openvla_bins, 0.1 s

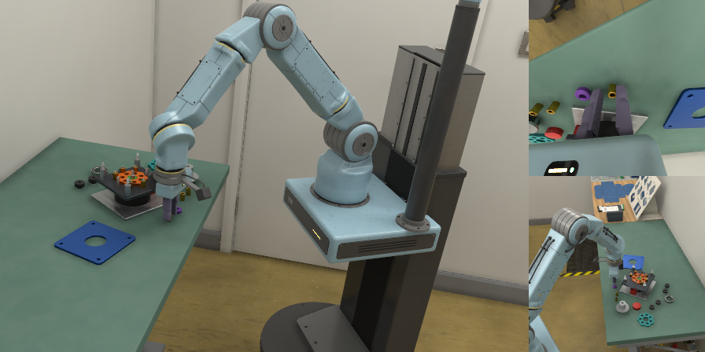R -216 85 1309, -11 89 44, -30 39 -87, 20. Base. Camera 692, 11 -89 -44

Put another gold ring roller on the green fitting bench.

128 127 126 128 128 128 92 128 128 128
